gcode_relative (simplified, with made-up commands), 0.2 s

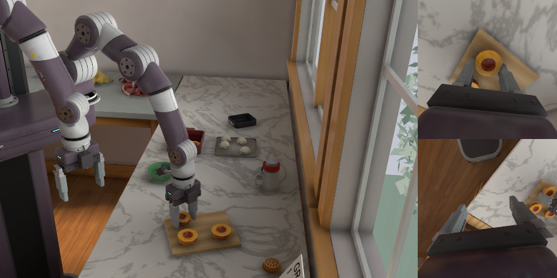R 350 22 219, 0 0 -100, 0 100 0, 94. L 444 287 42, 0 0 -100, 8 100 0, 54. Base. Camera 1293 -438 854, -64 63 -44, 69 72 1

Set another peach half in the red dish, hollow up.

T2 G91 G1 X-7.9 Y6.4 Z25.7 A0.0 B0.0 C0.0 S52.2
